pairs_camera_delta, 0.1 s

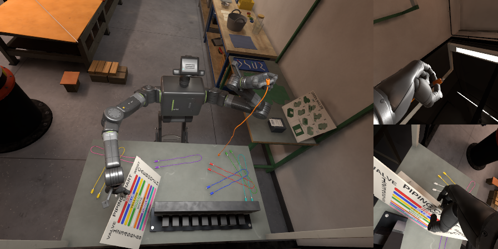R -327 352 872, 35 59 73, -93 12 35, 25, tips 16 19 106, 16 74 108, 6 44 74, -10 40 65, -22 39 59. L 347 -170 719, 0 52 -86, -93 32 20, 3, tips 19 -33 107, 19 -56 108, 6 -46 63, -10 -43 56, -22 -42 51. Base. Camera 2057, 15 -56 -81

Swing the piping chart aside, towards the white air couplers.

R: position x=-1 y=-2 z=-1 rotation rx=+0.6 ry=-0.3 rz=-0.3 grip=+1 thumb thumb_x=+1 thumb_y=+0 thumb_z=+0 index index_x=+0 index_y=+0 index_z=+0 middle middle_x=+0 middle_y=+0 middle_z=+0 ring ring_x=+0 ring_y=+0 ring_z=+0 little little_x=+0 little_y=+0 little_z=+0 | L: position x=+0 y=+0 z=+0 rotation rx=-0.1 ry=+0.0 rz=+0.0 grip=-3 thumb thumb_x=+1 thumb_y=-7 thumb_z=-4 index index_x=+1 index_y=+8 index_z=-4 middle middle_x=+0 middle_y=+0 middle_z=+0 ring ring_x=+0 ring_y=+1 ring_z=+0 little little_x=+0 little_y=+0 little_z=+0 | base forward=+0 left=+0 turn_left=+0.0
